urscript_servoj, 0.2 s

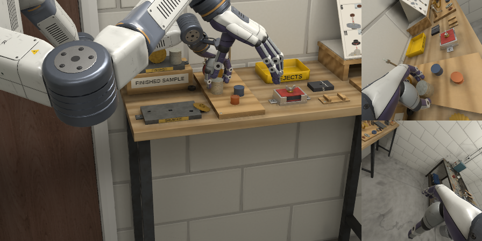R joints 82 25 -69 95 -130 91 -118, 622 -64 342, 0 0 -100, 100 0 0, 96, tips 15 -12 123, 21 106 124, 4 106 125, -13 107 122, -28 104 102. L joints 16 29 13 79 5 -70 32, 553 560 54, 0 0 -100, -68 -73 0, 55, tips 15 -12 124, 24 -82 125, 6 -82 125, -10 -40 66, -21 -39 60. Torso joints 861. Base. Camera 594 -1068 757, -9 88 -46, 100 9 -2
servoj([1.4249, 0.4436, -1.2078, 1.6658, -2.2695, 1.5959, -2.0623]) # right
rq_move(0) # right
set_thumb([0.015, -0.012, 0.123]) # right
set_index([0.021, 0.106, 0.124]) # right
set_middle([0.004, 0.106, 0.125]) # right
set_ring([-0.013, 0.107, 0.122]) # right
set_little([-0.028, 0.104, 0.102]) # right
servoj([0.2794, 0.5086, 0.2214, 1.3759, 0.0866, -1.2180, 0.5586]) # left
rq_move(108) # left
set_thumb([0.015, -0.012, 0.124]) # left
set_index([0.024, -0.082, 0.125]) # left
set_middle([0.006, -0.082, 0.125]) # left
set_ring([-0.010, -0.040, 0.066]) # left
set_little([-0.021, -0.039, 0.060]) # left
set_torso([0.861])
set_base([0.000, 0.000, 0.0000])

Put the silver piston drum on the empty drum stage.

servoj([1.4250, 0.4432, -1.2079, 1.6649, -2.2695, 1.5956, -2.0627]) # right
servoj([0.2797, 0.5082, 0.2210, 1.3759, 0.0857, -1.2179, 0.5594]) # left
rq_move(112) # left
set_thumb([0.015, -0.015, 0.124]) # left
set_index([0.024, -0.079, 0.125]) # left
set_middle([0.006, -0.080, 0.125]) # left
set_ring([-0.010, -0.040, 0.067]) # left
set_base([0.000, 0.000, -0.0001])
